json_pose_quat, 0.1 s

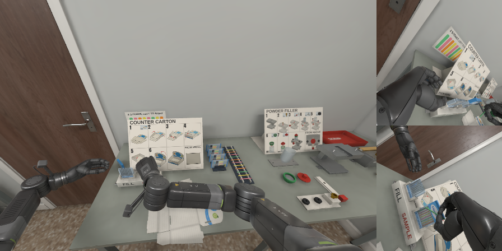R 493 94 953, 60 -8 -80, 69 55 46, 0, tips 18 40 106, 19 53 107, 7 44 65, -10 42 58, -22 41 52. L 566 317 931, -7 -98 -18, -99 5 14, 30, tips 15 -24 125, 21 -69 126, 4 -69 125, -12 -70 122, -27 -72 109. Base. Camera 90 -14 1438, 83 -15 -54, -18 -98 1
{"right": {"position": [0.493, 0.094, 0.953], "rotation": [0.297, 0.459, 0.830, 0.114], "gripper": 0.000, "thumb": [0.018, 0.040, 0.106], "index": [0.019, 0.053, 0.107], "middle": [0.007, 0.044, 0.065], "ring": [-0.010, 0.042, 0.058], "little": [-0.022, 0.041, 0.052]}, "left": {"position": [0.566, 0.317, 0.931], "rotation": [0.499, 0.562, -0.524, 0.402], "gripper": 0.030, "thumb": [0.015, -0.024, 0.125], "index": [0.021, -0.069, 0.126], "middle": [0.004, -0.069, 0.125], "ring": [-0.012, -0.070, 0.122], "little": [-0.027, -0.072, 0.109]}, "base": [0.000, 0.000, 0.000]}

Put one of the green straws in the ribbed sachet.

{"right": {"position": [0.500, 0.125, 0.967], "rotation": [0.357, 0.388, 0.843, 0.109], "thumb": [0.018, 0.042, 0.104], "index": [0.020, 0.050, 0.106], "middle": [0.007, 0.044, 0.066], "ring": [-0.010, 0.041, 0.058], "little": [-0.021, 0.041, 0.052]}, "left": {"gripper": 0.029, "thumb": [0.015, -0.025, 0.125], "little": [-0.027, -0.071, 0.109]}}
